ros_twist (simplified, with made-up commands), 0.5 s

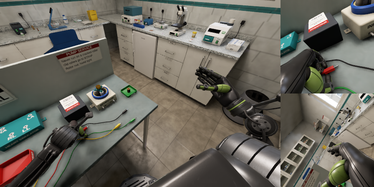R 294 -387 307, 73 66 18, 66 -75 3, 96, tips 15 -12 123, 21 106 124, 4 106 125, -13 107 122, -28 104 102. L 460 135 -5, 9 -18 -98, -90 -44 0, 9, tips 17 -29 105, 18 -64 107, 6 -43 74, -10 -40 66, -21 -39 60. Base. Camera 91 -36 556, 64 -30 -71, -42 -91 0

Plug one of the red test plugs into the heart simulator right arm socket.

right_twist: {linear: {x: 0.001, y: 0.000, z: 0.000}, angular: {x: 0.00, y: 0.00, z: 0.00}}
right_gripper: {position: 0.096}
right_thumb: {thumb_x: 0.000, thumb_y: 0.000, thumb_z: 0.000}
right_index: {index_x: 0.000, index_y: 0.000, index_z: 0.000}
right_middle: {middle_x: 0.000, middle_y: 0.000, middle_z: 0.000}
right_ring: {ring_x: 0.000, ring_y: 0.000, ring_z: 0.000}
right_little: {little_x: 0.000, little_y: 0.000, little_z: 0.000}
left_twist: {linear: {x: 0.002, y: 0.000, z: 0.000}, angular: {x: 0.00, y: -0.01, z: 0.00}}
left_gripper: {position: 0.008}
left_thumb: {thumb_x: 0.000, thumb_y: 0.007, thumb_z: 0.000}
left_index: {index_x: -0.001, index_y: 0.009, index_z: -0.002}
left_middle: {middle_x: 0.000, middle_y: 0.000, middle_z: 0.000}
left_ring: {ring_x: 0.000, ring_y: 0.000, ring_z: 0.000}
left_little: {little_x: 0.000, little_y: 0.000, little_z: 0.000}
cmd_vel: {linear: {x: 0.000, y: 0.000}, angular: {z: 0.000}}
